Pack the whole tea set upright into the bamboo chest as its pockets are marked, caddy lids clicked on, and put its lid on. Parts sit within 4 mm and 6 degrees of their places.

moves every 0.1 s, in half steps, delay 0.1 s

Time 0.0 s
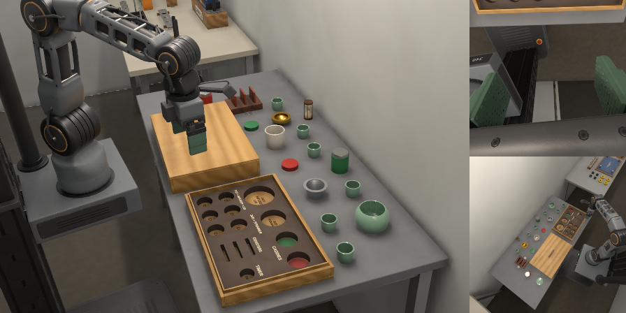C533 R466650503500600499542499409094e392584542

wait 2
R500502500e502492500
Re504482497
Re506474497
Re508470497
Re507466495
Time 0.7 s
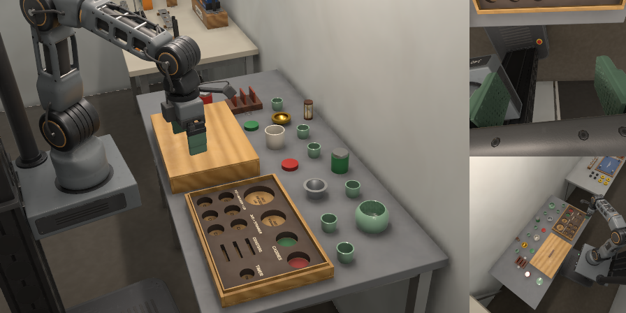C533 R466650503500600499542499409094e393580542

Re509462494
Re511462494
Re511464494
Re511468494
Re509472494
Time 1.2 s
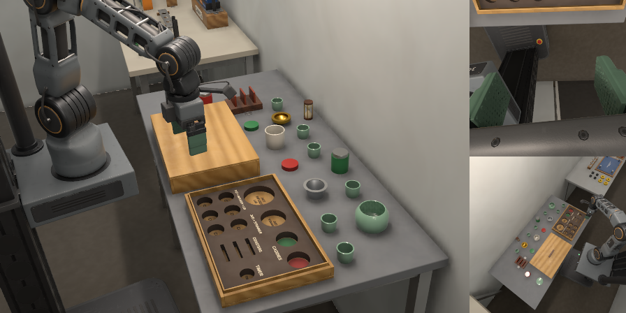C533 R466650503500600499542500409094e396571540

R500498500e508478497
Re504486497
hold
hold
hold
hold
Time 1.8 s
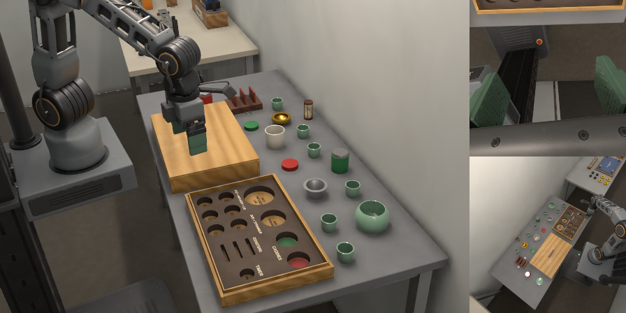C533 R466650503500600499542499409094e397566539

B503500501
B512500503
B525500506
B539500510
B550501513
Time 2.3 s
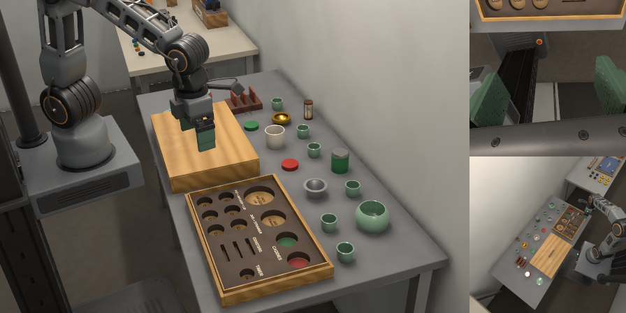C533 R472650507500600500543499410094e402566542

B558501516
B561501515
B561501514
B558501514
B551501512
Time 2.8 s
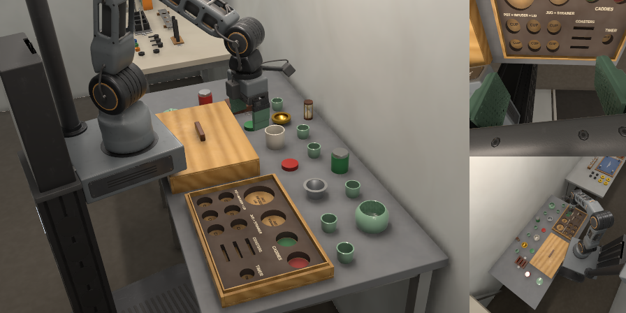C533 R505650529500600499549499413094e434566560

B541500509
B529500506
B514500504
hold
hold
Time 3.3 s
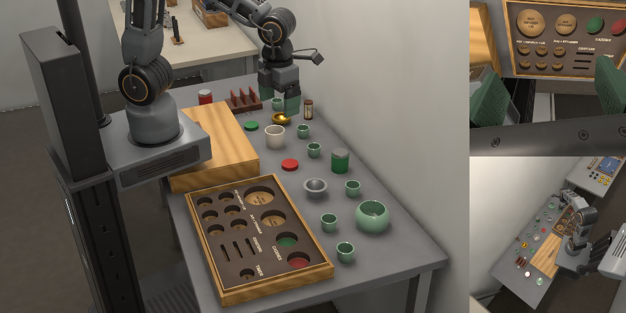C533 R517650537500600499551499414094e446566567

hold
hold
hold
hold
hold
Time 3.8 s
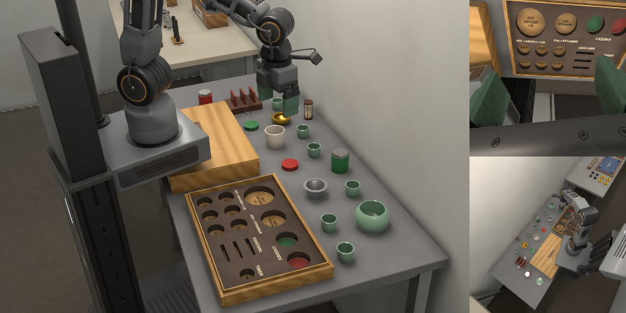C533 R517650537500600499551499414094e445566567

R521500507500502500461
R546500511500504500500
R574500517500510500500
R588502520500516500500
R595512521500520500500
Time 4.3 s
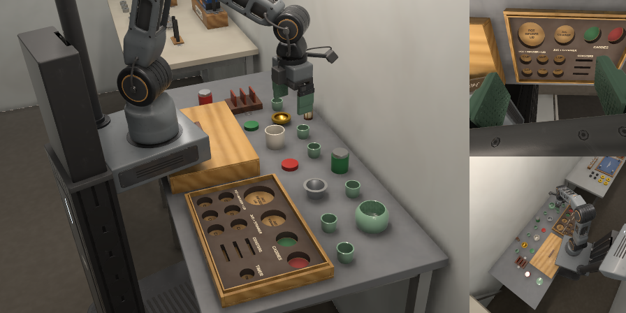C533 R531650541500600499544499410094e456569565

R595524521502520500500
R591540522502520498500
R582556519500522498500
R569572515500522498500
R559584513500522500500
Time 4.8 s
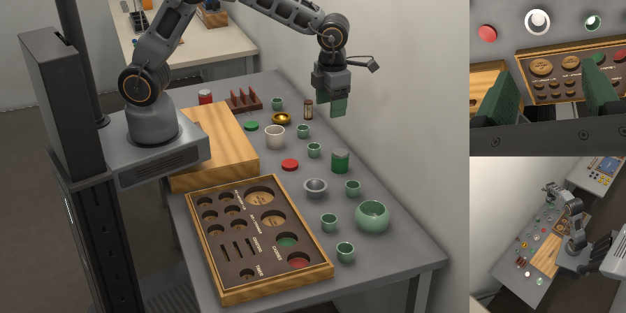C533 R552660546500600500528500404064e473577563

R546592511500520500500
R538598508500520498500
R527600506500522498500
R521600503500522498500
R514602502500520498500
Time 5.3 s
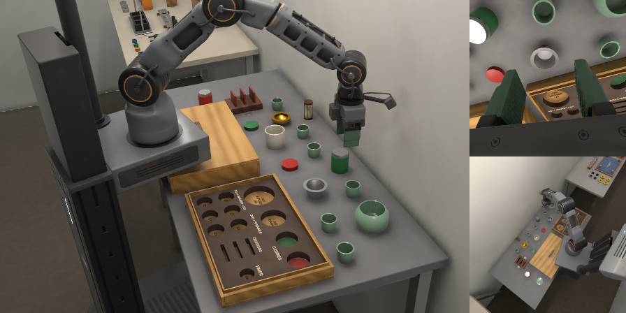C533 R562685548499600500509500400055e489591562

R512602502500520500500
R509598503500520500500
R504590501500516498500
R500572500500510498500
R500548500
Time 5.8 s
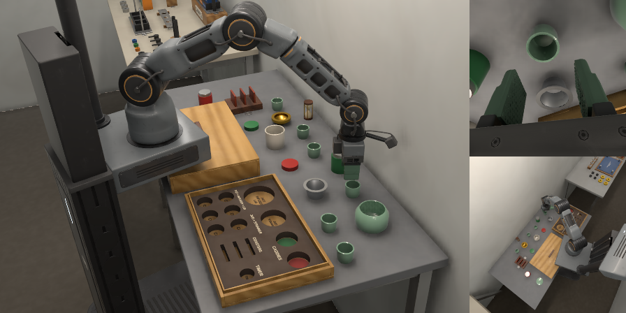C533 R565711549500600500492500400055e499606560

R500522500
R500506500
hold
hold
R509510503
R515522506
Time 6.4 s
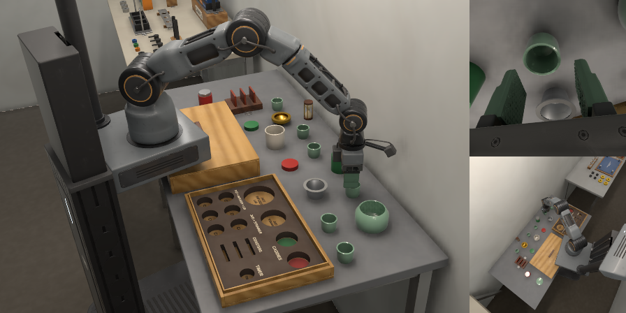C533 R565715549500600500491500400055e501610560

R515530506
R509530503
R504526499
R502520500500500500500
hold
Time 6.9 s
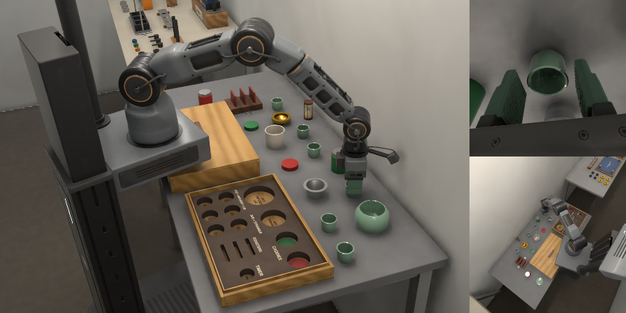C533 R568723550500600500491500400055e504618560

hold
R500500500500500500482
hold
hold
hold
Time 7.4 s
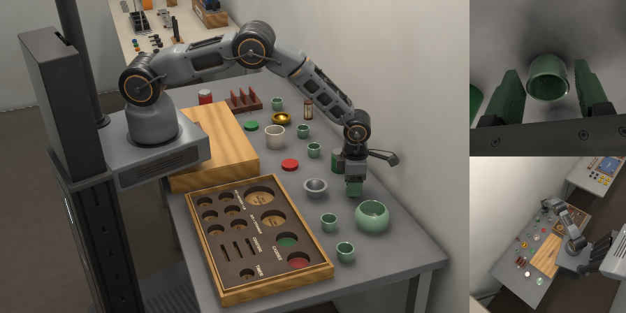C533 R568723550500600500491500400052e505618560

hold
hold
hold
hold
R496474499
R485448496
